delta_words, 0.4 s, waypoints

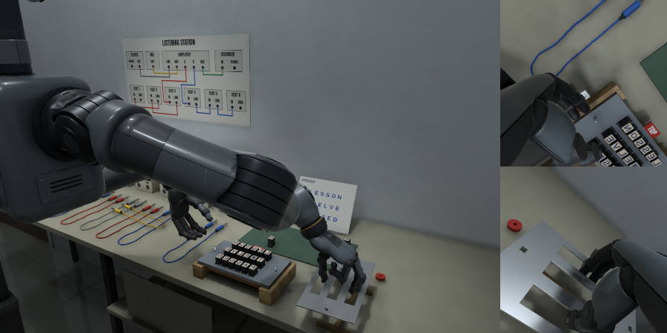R 204 534 734, 0 100 0, 88 0 -47, 51, tips 16 15 123, 27 83 125, 6 83 125, -13 42 57. L -140 481 932, 75 50 -45, 42 -87 -26, 46, tips 17 -16 124, 26 -78 125, 6 -78 125, -15 -79 121. Base. Camera 607, 0 31 95, 100 1 0

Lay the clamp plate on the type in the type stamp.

R left 55 up 25 away 29 ccw 19 close 14t502526495i499487499m500486497r500499500 L right 0 open 1t500500500i500500500m500500500r500500500 B500500500
